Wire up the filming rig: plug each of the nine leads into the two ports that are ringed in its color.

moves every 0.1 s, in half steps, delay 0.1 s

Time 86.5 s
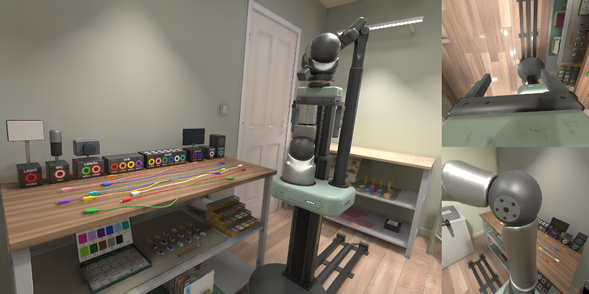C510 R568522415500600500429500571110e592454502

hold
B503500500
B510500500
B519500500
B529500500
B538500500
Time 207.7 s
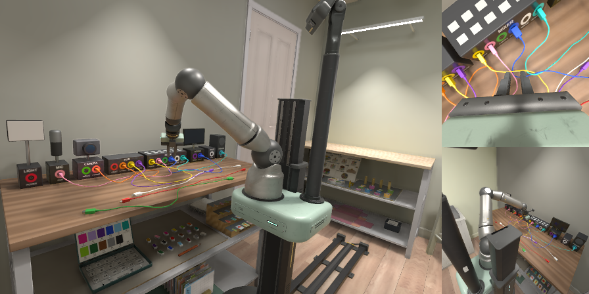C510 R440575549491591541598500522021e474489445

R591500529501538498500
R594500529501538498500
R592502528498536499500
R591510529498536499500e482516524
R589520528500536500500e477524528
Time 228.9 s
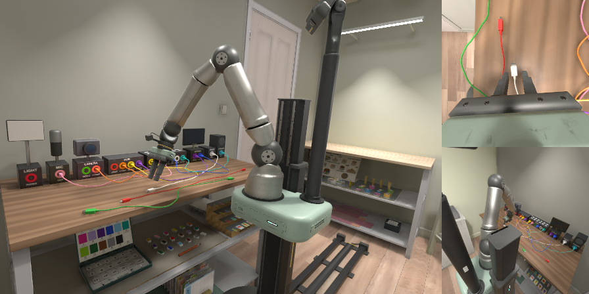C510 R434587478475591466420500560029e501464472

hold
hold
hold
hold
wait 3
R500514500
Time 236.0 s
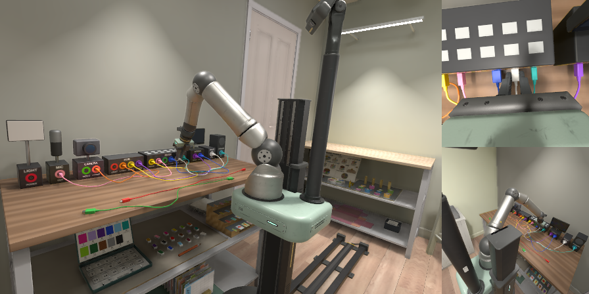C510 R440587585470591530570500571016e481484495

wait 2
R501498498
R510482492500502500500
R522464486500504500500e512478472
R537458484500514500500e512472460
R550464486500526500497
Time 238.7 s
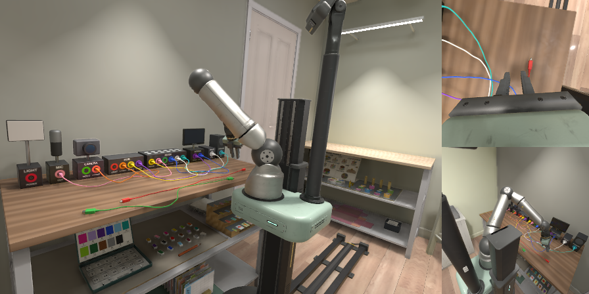C510 R527579580523591536585500447023e478484487

R543542497500522500500e489530541
R529536500500510500500e501516532
R516520498e505504518
hold
hold
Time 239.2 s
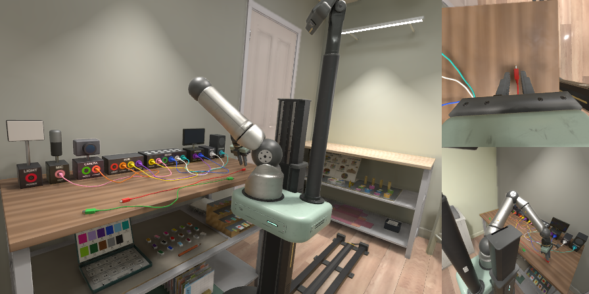C510 R537589580528591531574500433023e477490497

hold
R502514501
R502528501
R502530501
R500526500
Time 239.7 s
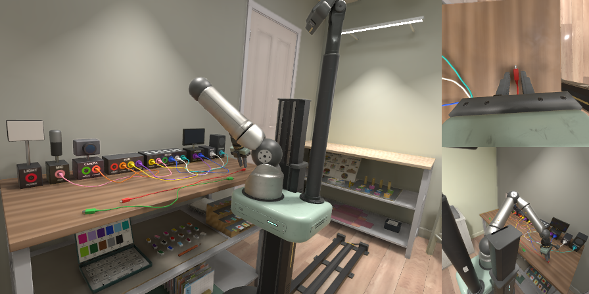C510 R537592580528591531574500433023e477490498

R500518500
R500508500
hold
hold
R500500500500500500477
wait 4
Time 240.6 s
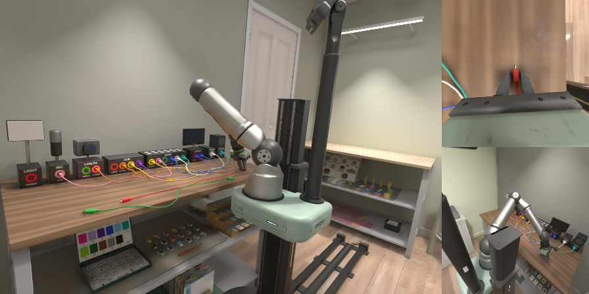C510 R537596580528591531574500433023e478491501

hold
hold
hold
R500486500
R499462497500498500500
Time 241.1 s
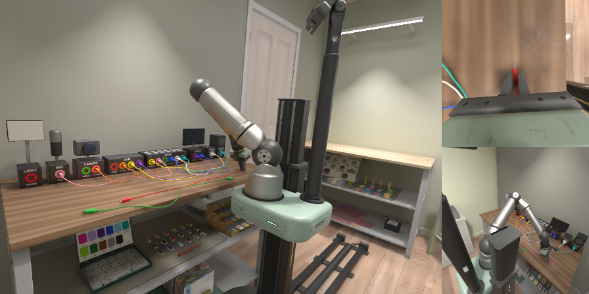C510 R537595580528591531574500433011e478491501

R486444488500492500500
R463434476500482500500e500466428
R437442465500476500500e496470408
R418462460500474500500
R407482455500474500500
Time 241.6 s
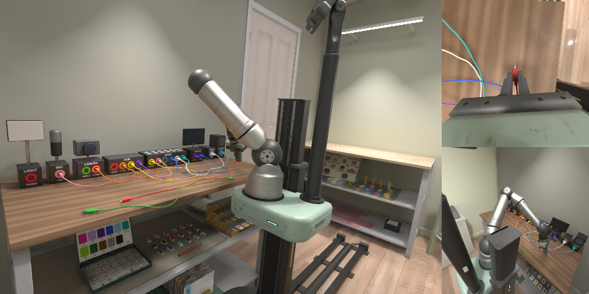C510 R527581574523591535583500445011e478484485

R404494453500474500500
R404500453500474500500
R405500456500474500500e497504426
R405500456500474500500
R403500455500474500500
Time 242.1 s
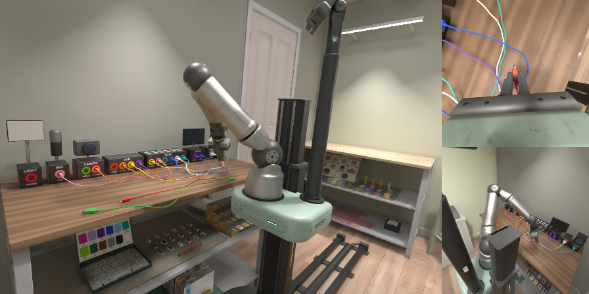C510 R501579561514590540594500467011e477482462

R403500455499474502500
R403500455499474502500
R405500456500474500500e504510447
R403500455500474500500e502514451
R403500455500474500500e506510458
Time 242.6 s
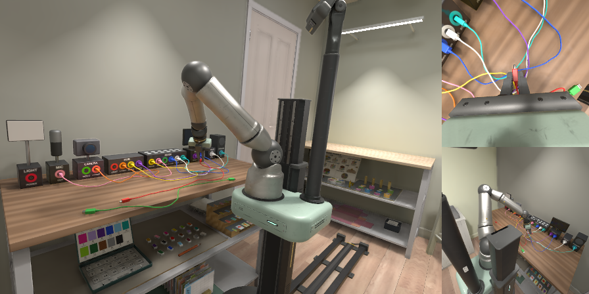C510 R474579549504590543600500491011e479484445

R405498456500474500500e507508464
R406498454500474500500e506508470
R406500454499474502500e503510473
R405500456499474502500
R403500455500472500500
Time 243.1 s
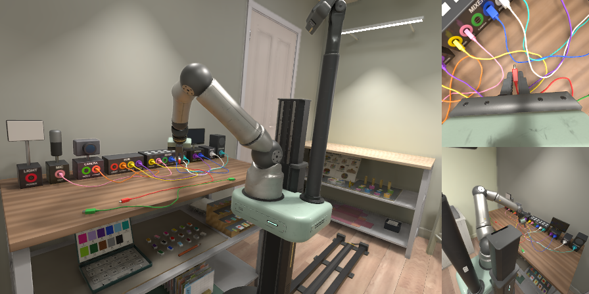C510 R448579536493591542599500516011e480487435

R403498455500472500500
R406500454500474500500
R403500455499474502500e489516491
R403498455499474502500
R405500456500474500500
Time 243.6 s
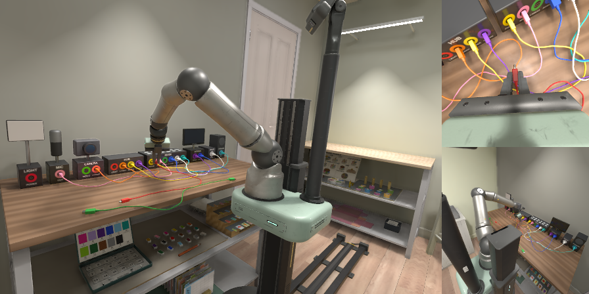C510 R421579524483591539591500540011e478491432

R405500456500474500500
R402502459499474502500
R401508465499474502500e472528517
R402516481500474500500e465536527
R407528498500474500500e460540543
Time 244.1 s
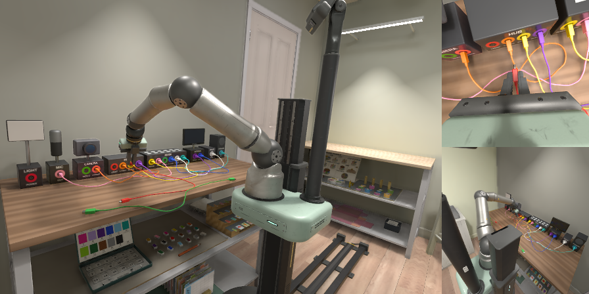C510 R394580513474591533579499562011e472497433

R425532515499480502500e462538547
R448532523499488502500
R473522523
R489510512
hold
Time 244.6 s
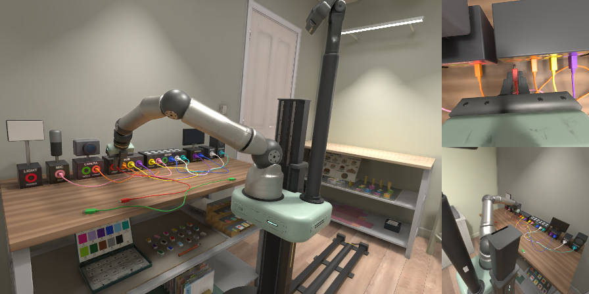C510 R379587517470591530570500571011e463507444

hold
hold
R501500503
R497500505
R493502507
R492502509
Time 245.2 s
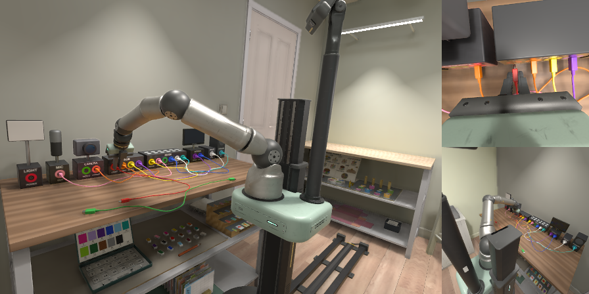C510 R379587518470591530571500571011e463507445

R487500513
R484498516502498501500
R479500520
R479502520
hold
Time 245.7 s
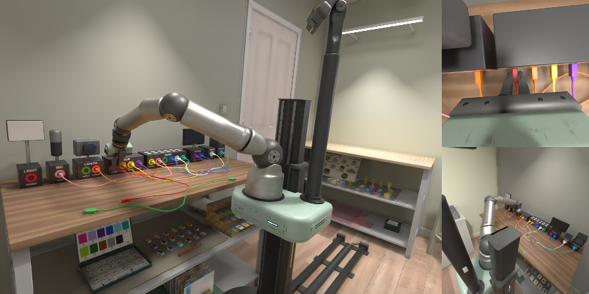C510 R376587520471591529570499571011e461509448

R486502514502500504500
R493502507
R500502500
R501502498
hold
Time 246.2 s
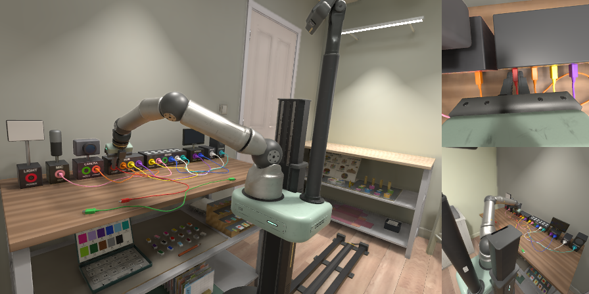C510 R376587520470590530570500571011e461509448

hold
R502500501500500500510
hold
hold
hold
R503492495
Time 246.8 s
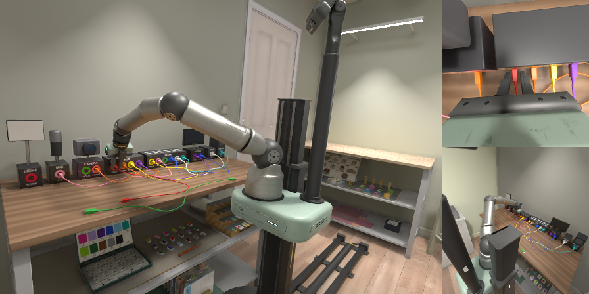C510 R377587520469590530570500571021e462508447

R508474491
R517460482
R528454473
R534456467e530466462
R534466467
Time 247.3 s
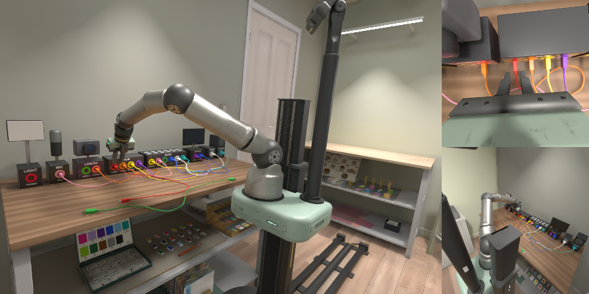C510 R381578515469590530570500572021e466502443

R524480475
R511490491
hold
hold
hold
B504500500
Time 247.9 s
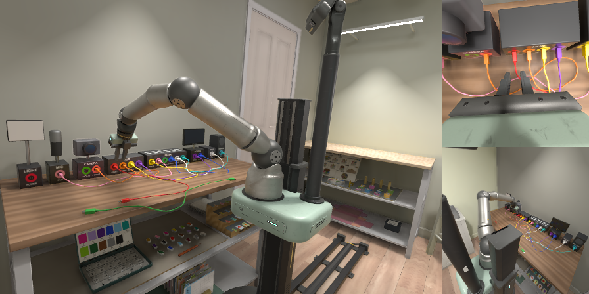C510 R385574511469590530570500571021e471497438

B513500500
B526500500
B539500500
B550500500
B557501499
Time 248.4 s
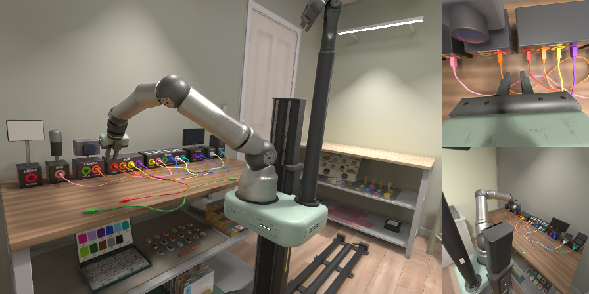C510 R376574502469590530570500571021e463497431

B560501499
R501500498 B560500500
B557500500
B551500500
B543500500
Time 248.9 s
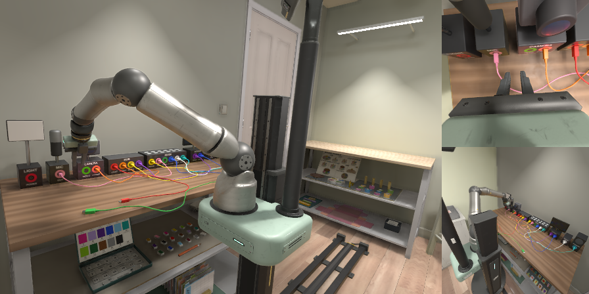C510 R354575479469590530570500571021e441497408

B531500500
B518500500
hold
hold
hold
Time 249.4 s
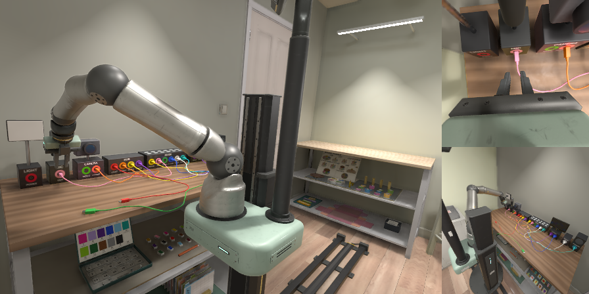C510 R345575470470590530570500571021e430497397

hold
hold
hold
R519500493500496500503
R540500486500492500500
R553498482500480500500
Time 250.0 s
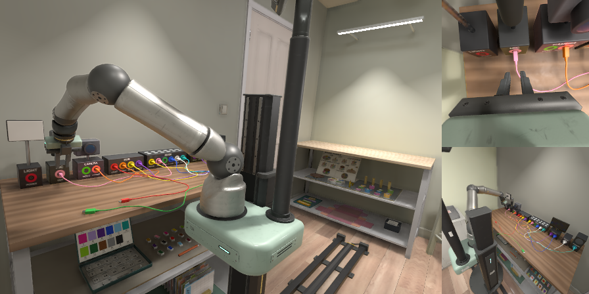C510 R347575470469590530569500572024e432496397

R557500483500470500500
R561500481500464500500
R562500479500462500500
R564500480499462497500
R564500480499464497500e556444539
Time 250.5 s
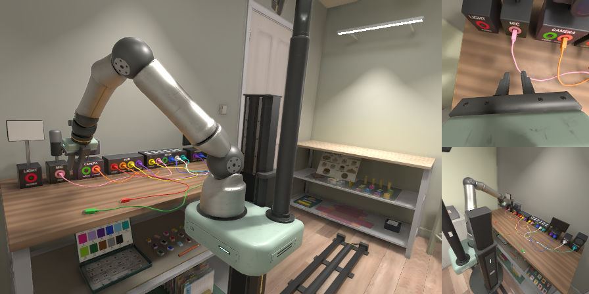C510 R363575465462590520547500588024e446478402

R562500479500464500500e554450541
R562500479500462500500e556454547
R561500481500462500500
R561500481498462499500
R564500480499462497500
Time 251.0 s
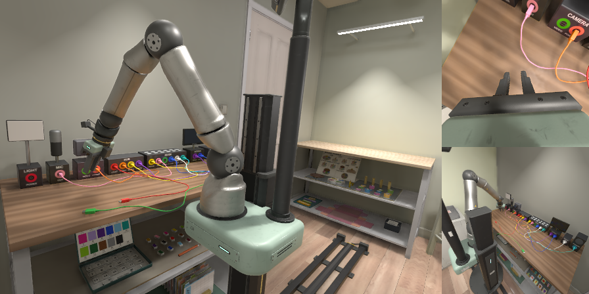C510 R380574459457590506513500599024e462464414

R564502480501462498500
R562504479500462500500
R561508481498462499500
R561512481498464499500
R559516479501464498500
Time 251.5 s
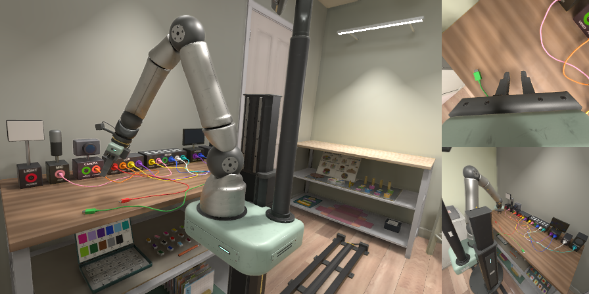C510 R397575454458590490477500597024e474458424

R558520481501462498500
R555528482500462500500
R550534486500464500500
R543538486500466500500
R534538489500478500500
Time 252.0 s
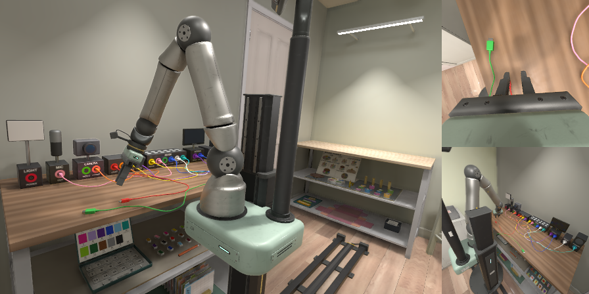C510 R413582449464590477445499584024e477457428

R527536492499490497500
R515522496501496498500
R504508498500498500500
hold
hold
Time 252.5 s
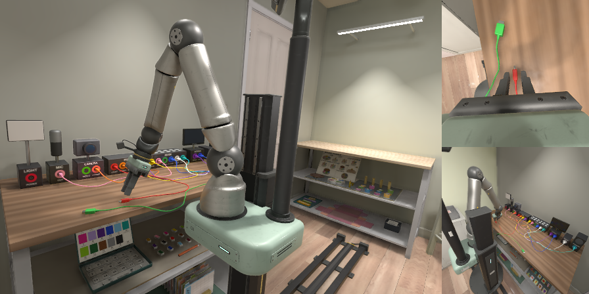C510 R419589447467591473436500577024e472459429

R500514500
R501526498
R500530500
R500526500
R500516500
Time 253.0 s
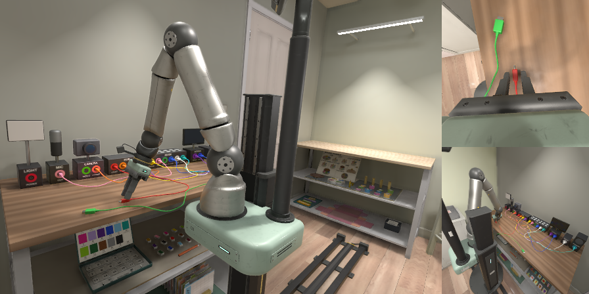C510 R419593446467591473436500577024e467461430

R500508500
hold
hold
hold
R500500500500500500476
